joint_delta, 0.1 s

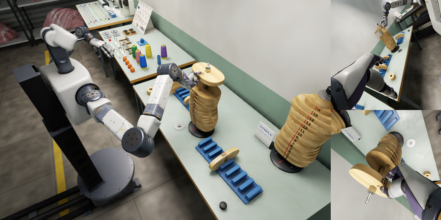R joints 87 91 -60 117 81 -67 -153, 538 -445 424, 100 4 -3, -3 1 -100, 7, tips 16 32 124, 16 63 125, 6 45 63, -10 43 56, -22 42 51. L joints 7 68 26 130 121 -78 -25, 355 251 334, 12 -32 -94, -32 88 -34, 96, tips 15 12 123, 21 -106 124, 4 -106 125, -13 -107 122, -28 -104 102. Torso joints 593. Base. Camera -110 -998 998, 44 58 -69, 76 -65 -6

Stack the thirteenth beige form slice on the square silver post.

R465526473525476560514493t501520493i502480493m500500500r500499500l500500500 L499499501500500499500500 B500500500
